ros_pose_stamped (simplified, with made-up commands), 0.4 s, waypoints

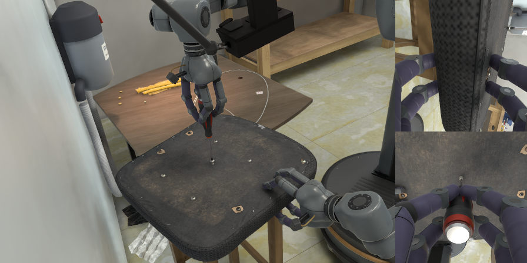R 678 -324 376, 0 0 -100, -10 -99 0, 0, tips 23 -10 176, 22 8 174, -22 7 174, -22 -10 174. L 647 -111 167, -11 -90 -42, -5 -42 91, 63, tips 22 46 175, 22 -37 175, -22 -36 175, -22 45 175. Camera 1243 319 873, -53 -65 -54, -71 69 -14
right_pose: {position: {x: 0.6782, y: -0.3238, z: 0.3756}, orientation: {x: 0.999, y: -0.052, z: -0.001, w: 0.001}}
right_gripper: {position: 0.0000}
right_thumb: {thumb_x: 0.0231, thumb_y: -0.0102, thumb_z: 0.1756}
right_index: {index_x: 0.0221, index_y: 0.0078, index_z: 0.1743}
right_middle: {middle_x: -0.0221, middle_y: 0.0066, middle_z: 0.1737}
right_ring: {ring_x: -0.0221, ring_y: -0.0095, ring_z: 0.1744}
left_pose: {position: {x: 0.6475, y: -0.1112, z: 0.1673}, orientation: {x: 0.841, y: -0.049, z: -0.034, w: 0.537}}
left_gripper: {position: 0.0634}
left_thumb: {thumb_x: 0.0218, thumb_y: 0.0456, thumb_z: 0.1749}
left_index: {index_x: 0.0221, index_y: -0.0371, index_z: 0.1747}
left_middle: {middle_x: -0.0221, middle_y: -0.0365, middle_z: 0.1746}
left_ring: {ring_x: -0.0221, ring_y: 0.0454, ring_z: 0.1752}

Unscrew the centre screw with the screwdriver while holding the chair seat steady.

right_pose: {position: {x: 0.6788, y: -0.3239, z: 0.3761}, orientation: {x: 0.895, y: -0.446, z: -0.001, w: 0.000}}
right_thumb: {thumb_x: 0.0221, thumb_y: 0.0000, thumb_z: 0.1711}
right_index: {index_x: 0.0221, index_y: -0.0073, index_z: 0.1672}
right_middle: {middle_x: -0.0211, middle_y: -0.0067, middle_z: 0.1668}
right_ring: {ring_x: -0.0211, ring_y: 0.0071, ring_z: 0.1666}
left_pose: {position: {x: 0.6474, y: -0.1112, z: 0.1656}, orientation: {x: 0.846, y: -0.053, z: -0.033, w: 0.529}}
left_gripper: {position: 0.0490}
left_thumb: {thumb_x: 0.0217, thumb_y: 0.0146, thumb_z: 0.1661}
left_index: {index_x: 0.0231, index_y: 0.0059, index_z: 0.1577}
left_middle: {middle_x: -0.0211, middle_y: 0.0075, middle_z: 0.1546}
left_ring: {ring_x: -0.0211, ring_y: -0.0027, ring_z: 0.1612}
